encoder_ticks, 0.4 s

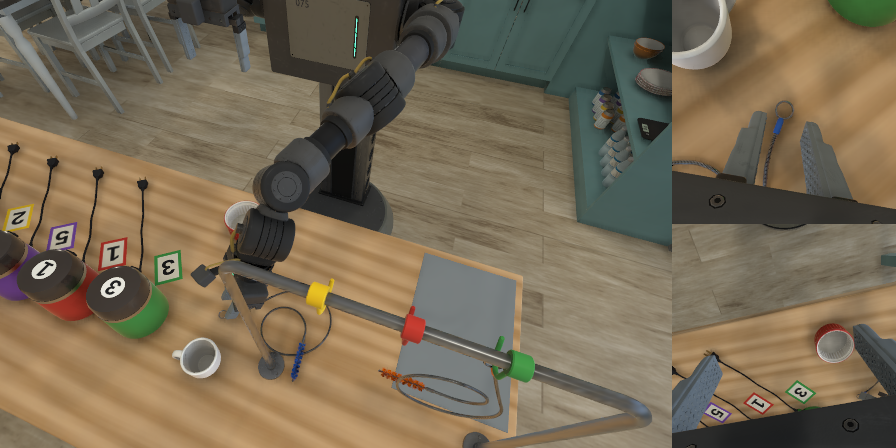R joints 140 14 -103 99 -84 48 172, 444 -107 1175, 0 0 -100, 0 100 0, 110. L joints 96 -6 -137 27 -30 42 -73, 792 53 895, 31 -35 -88, -76 -65 0, 30. Torso joints 660. Camera 978 323 1522, -56 -19 -81, -34 94 2
3643,2205,880,3170,1096,2594,4004,110,3136,1981,486,2359,1702,2531,1222,30,660

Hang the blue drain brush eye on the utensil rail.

3643,2205,880,3170,1096,2595,4004,110,3116,1969,466,2321,1717,2550,1230,30,660
